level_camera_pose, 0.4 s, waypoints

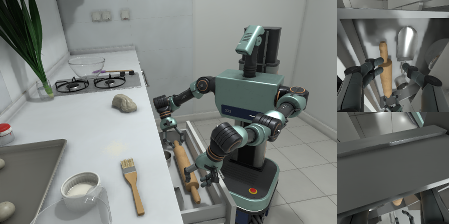R 2 680 1009, 28 81 -51, 96 -24 15, 16, tips 0 -12 144, 12 20 146, -12 23 145. L 69 594 649, -37 90 23, -93 -35 -12, 40, tips 0 29 146, 12 -28 147, -12 -28 146. Camera 707, -2 44 90, 100 5 0
R500670502528581449596476515016t500500500i500500500m500500500 L517649412463590523407465488040t500500500i500500500m500500500

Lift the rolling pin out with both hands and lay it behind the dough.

R502670503527581448596476512001t500517492i500484494m500488497 L516656415467591524406469487040
